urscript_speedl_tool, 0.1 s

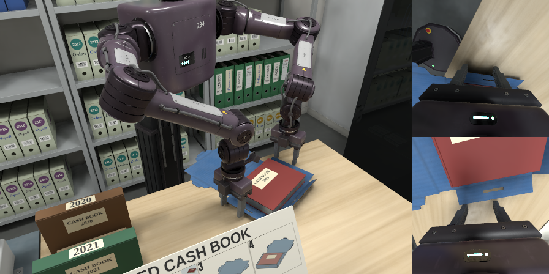R 56 670 647, -1 100 -3, 67 -2 -74, 59. L 271 671 885, 3 100 2, 80 -1 -61, 59. Base. Camera 693, -2 54 84, 100 3 0

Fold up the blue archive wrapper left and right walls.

speedl(in_tool([0.050, -0.001, -0.037, 0.04, -0.01, -0.25]), a=5) # right
rq_move(117) # right
speedl(in_tool([-0.047, -0.004, -0.037, 0.02, -0.03, 0.23]), a=5) # left
rq_move(117) # left
set_base([0.000, 0.000, 0.00])
